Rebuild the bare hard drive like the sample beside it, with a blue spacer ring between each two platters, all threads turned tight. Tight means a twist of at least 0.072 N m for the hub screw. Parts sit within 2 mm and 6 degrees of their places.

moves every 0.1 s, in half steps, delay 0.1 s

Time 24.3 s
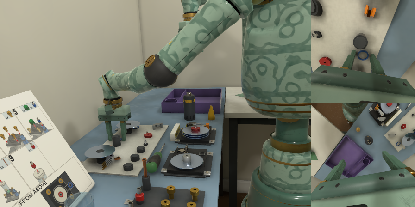C516 R539530547499600497425497434110e602466582 L457601484500600499403500526043e502530430

hold
hold
L502502500500500500479
hold
hold
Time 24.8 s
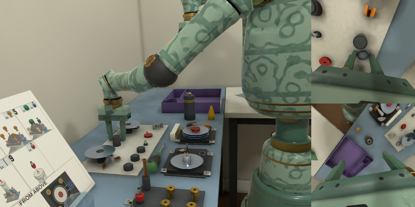C516 R539530547499600497425497434110e602466582 L457601484500600499403500526032e502530430

hold
L502494500
L502482500
L503466495
L511452487
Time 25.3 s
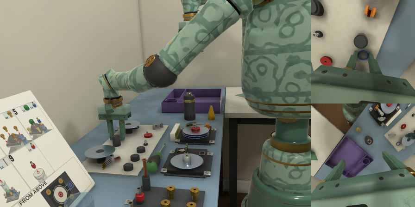C516 R539530547499600497425497434110e602466582 L458598484500600499403500526032e501529428

L531452472
L552462451
L569476433
L579486424
